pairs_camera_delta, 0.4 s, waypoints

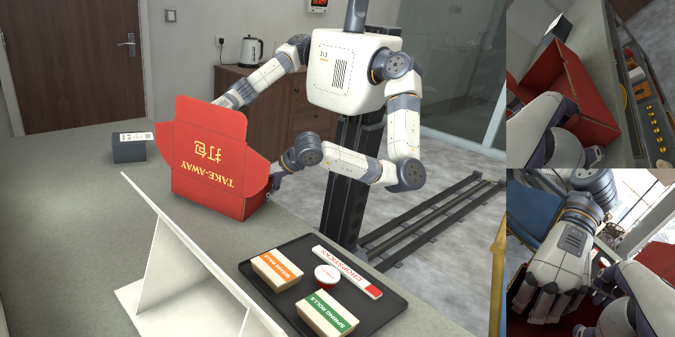R -18 45 1006, 20 96 21, 72 0 -69, 37, tips 15 20 125, 21 75 126, 4 70 125, -13 74 122, -28 78 110. L 29 86 1075, -20 91 36, 84 35 -42, 3, tips 16 -34 124, 24 -52 125, 3 -52 125, -12 -52 121, -28 -51 109. Base. Camera 1366, 6 -90 -44

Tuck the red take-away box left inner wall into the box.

R: position x=-14 y=-64 z=+1 rotation rx=+1.6 ry=+3.5 rz=+3.1 grip=+30 thumb thumb_x=+0 thumb_y=-12 thumb_z=+0 index index_x=-1 index_y=+9 index_z=-1 middle middle_x=-1 middle_y=+22 middle_z=+1 ring ring_x=+0 ring_y=+13 ring_z=+0 little little_x=+1 little_y=+11 little_z=-1 | L: position x=-2 y=+4 z=+2 rotation rx=+0.5 ry=-0.1 rz=-0.3 grip=-3 thumb thumb_x=+4 thumb_y=-23 thumb_z=-9 index index_x=-4 index_y=+8 index_z=-3 middle middle_x=+2 middle_y=+7 middle_z=-4 ring ring_x=-1 ring_y=+0 ring_z=+0 little little_x=+2 little_y=+2 little_z=+0 | base forward=+0 left=+0 turn_left=+0.0
